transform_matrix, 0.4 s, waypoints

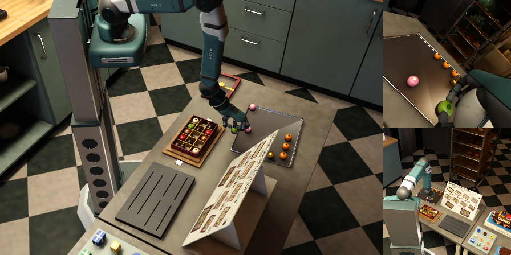R 495 -162 81, 1 0 -100, 92 -38 1, 13, tips 17 27 107, 18 64 108, 6 44 67. Base. Camera 228 -1265 1231, 6 70 -71, 100 -6 2
matrix: 0.382 0.924 0.008 0.495 0.924 -0.382 -0.002 -0.162 0.002 0.008 -1.000 0.081; gripper: 0.013; thumb: 0.017 0.027 0.107; index: 0.018 0.064 0.108; middle: 0.006 0.044 0.067
base: 0.000 0.000 0.000

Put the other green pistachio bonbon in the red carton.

matrix: 0.522 0.853 -0.003 0.393 0.853 -0.522 0.000 -0.184 -0.002 -0.003 -1.000 0.081; gripper: 0.009; thumb: 0.017 0.028 0.106; index: 0.018 0.061 0.107
